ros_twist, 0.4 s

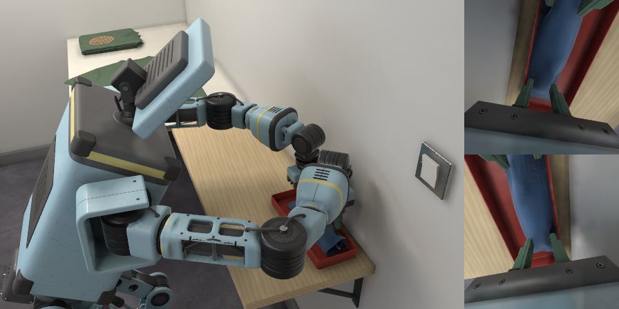R 598 -191 59, 4 0 -100, 100 8 4, 34. L 589 -60 59, 4 0 -100, -99 -10 -4, 34. Base. Camera 118 -1033 936, 21 81 -55, 96 -28 -5

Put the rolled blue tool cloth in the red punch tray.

right_twist: {linear: {x: -0.043, y: -0.058, z: 0.130}, angular: {x: 0.00, y: 0.00, z: 0.00}}
right_gripper: {position: 0.050}
left_twist: {linear: {x: -0.052, y: 0.053, z: 0.130}, angular: {x: 0.00, y: 0.00, z: 0.00}}
left_gripper: {position: 0.050}
cmd_vel: {linear: {x: 0.000, y: 0.000}, angular: {z: 0.000}}
